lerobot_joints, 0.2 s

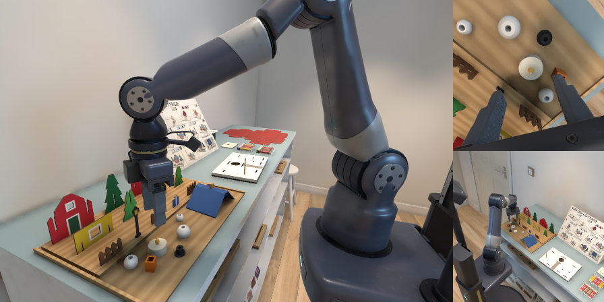R joints -24 33 83 0 63 -28, 482 188 103, 0 0 -100, -79 61 0, 55. Torso joints 490. Base. Camera 244 523 356, 25 -92 -30, -96 -27 3
{"j1.pos": -23.8, "j2.pos": 33.5, "j3.pos": 83.5, "j4.pos": 0.1, "j5.pos": 63.1, "j6.pos": -28.3, "grip.pos": 50, "t1.pos": 490.3, "forward.pos": 0.0, "left.pos": 0.0, "turn_left.pos": 0.0}

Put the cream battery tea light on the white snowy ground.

{"j1.pos": -24.2, "j2.pos": 34.9, "j3.pos": 85.2, "j4.pos": 0.1, "j5.pos": 60.0, "j6.pos": -34.4, "grip.pos": 50, "t1.pos": 490.2, "forward.pos": 0.1, "left.pos": 0.2, "turn_left.pos": 0.0}
